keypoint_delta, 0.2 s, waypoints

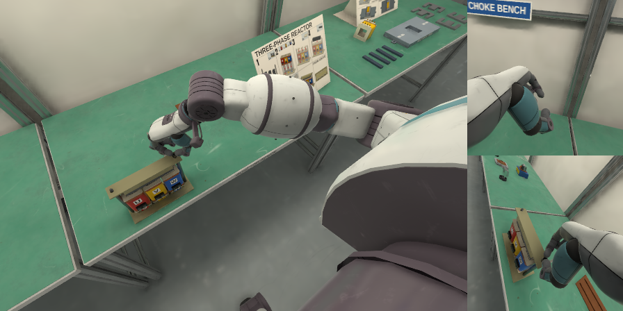R -175 563 379, 0 100 0, -98 0 18, 0, tips 23 44 135, 28 71 137, 9 56 86. L -790 356 212, 12 67 73, 84 32 -43, 18, tips 24 -31 134, 25 -86 135, 8 -54 93. Base. Camera 1500, 0 83 55, 100 0 0

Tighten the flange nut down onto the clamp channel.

R500501500505499499494499501t501495499i499504499m500500500 L500501500505501497497499501t500501500i500500500m500500500 B500500500
